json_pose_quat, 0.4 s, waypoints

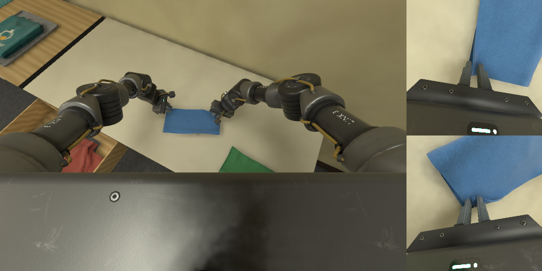R 588 -66 190, 22 27 -94, 20 93 31, 14. L 628 184 189, 18 -29 -94, -97 10 -22, 14. Base. Head 0 66. Camera 110 0 996, 41 0 -91, 0 -100 0
{"right": {"position": [0.588, -0.066, 0.190], "rotation": [0.092, 0.115, 0.978, 0.150], "gripper": 0.014}, "left": {"position": [0.628, 0.184, 0.189], "rotation": [0.030, 0.649, -0.740, 0.172], "gripper": 0.014}, "base": [0.000, 0.000, 0.000], "head": [0.000, 1.151]}

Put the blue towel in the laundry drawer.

{"right": {"position": [0.589, -0.067, 0.192], "rotation": [0.095, 0.115, 0.977, 0.150], "gripper": 0.024}, "left": {"position": [0.627, 0.184, 0.190], "rotation": [0.030, 0.651, -0.739, 0.171], "gripper": 0.024}, "head": [0.001, 1.150]}
